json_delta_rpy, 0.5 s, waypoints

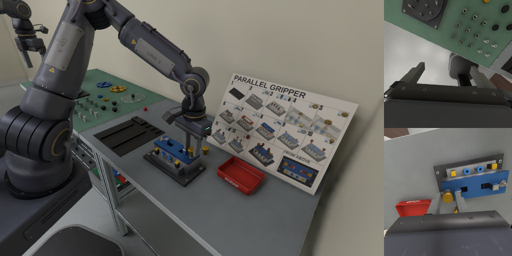R 301 -502 98, 0 1 -100, 42 91 1, 33. L 434 296 230, 0 0 -100, 0 -100 0, 110. Base. Camera -172 -666 494, 80 28 -53, 35 -94 4

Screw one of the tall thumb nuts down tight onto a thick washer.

{"right": {"position": {"x": 0.1, "y": 0.0, "z": -0.6}, "rotation": {"roll": -0.3, "pitch": -0.4, "yaw": 66.1}}, "left": {"position": {"x": 0.0, "y": 0.0, "z": 0.1}}, "base": {"forward": 0.2, "left": 0.1, "turn_left": 0.0}}
